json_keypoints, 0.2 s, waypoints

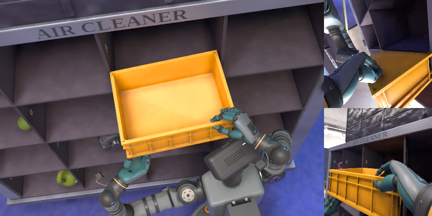R 123 61 504, 45 78 -42, 68 0 73, 2, tips 15 41 124, 20 65 125, 3 51 125, -12 53 122, -27 78 109. L 176 328 364, 54 -39 75, -20 81 56, 0, tips 14 -43 123, 21 -52 126, 4 -49 125, -12 -50 121, -27 -53 109. Camera -416 265 1787, 45 -3 -89, -23 -97 -8
{"right": {"points": [68.2, -33.4, 554.8, 115.1, 60.7, 495.8, 130.2, 60.7, 512.1], "thumb": [15.3, 40.5, 123.5], "index": [20.2, 64.8, 124.9], "middle": [2.9, 50.7, 125.0], "ring": [-12.3, 53.1, 122.0], "little": [-26.5, 77.7, 108.8]}, "left": {"points": [112.1, 374.2, 273.7, 174.4, 335.7, 369.3, 178.3, 319.6, 358.2], "thumb": [14.3, -43.3, 123.4], "index": [21.0, -51.8, 125.9], "middle": [3.9, -49.4, 125.0], "ring": [-12.4, -50.1, 121.3], "little": [-27.5, -52.7, 109.4]}}

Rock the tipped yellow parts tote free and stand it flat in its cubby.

{"right": {"points": [70.0, -30.9, 554.4, 118.3, 63.3, 497.0, 131.9, 63.1, 511.6], "thumb": [17.2, 67.6, 110.5], "index": [20.1, 49.8, 119.9], "middle": [4.9, 43.7, 122.0], "ring": [-12.3, 53.2, 122.0], "little": [-29.6, 73.7, 108.9]}, "left": {"points": [114.7, 374.4, 275.1, 178.4, 336.8, 370.1, 182.2, 320.6, 359.1], "thumb": [15.3, -45.3, 123.4], "index": [21.0, -47.7, 124.9], "middle": [3.4, -48.8, 124.4], "ring": [-12.5, -50.3, 121.6], "little": [-27.4, -53.7, 109.3]}}
